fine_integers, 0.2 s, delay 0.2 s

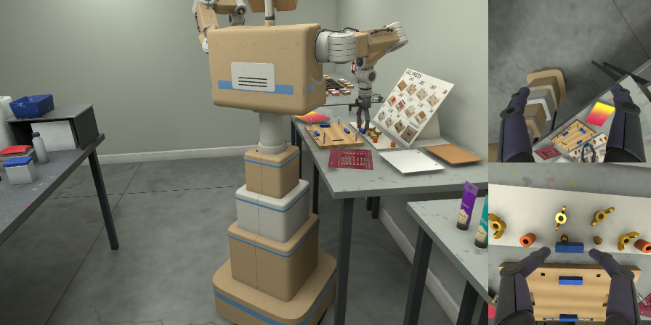R 421 -252 865, -1 0 -100, -78 -62 1, 62, tips 0 -39 146, 0 39 147. L 392 429 1131, 0 0 -100, 99 -12 0, 126, tips 0 75 146, 0 -74 147. Base. Camera -1214 -738 1412, 74 54 -40, 57 -82 -6
42104,-25233,86511,28255,-13611,-99,6209,0,-3919,14611,0,3949,14707,39196,42903,113059,-23470,-20866,24,12610,0,7456,14602,0,-7401,14657,0,0,0

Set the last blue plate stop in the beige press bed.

42111,-25244,85204,28373,-13590,11,6223,0,-3911,14614,0,3915,14705,39209,42894,113061,-23470,-20867,29,12610,0,7456,14602,0,-7401,14657,9,-9,4
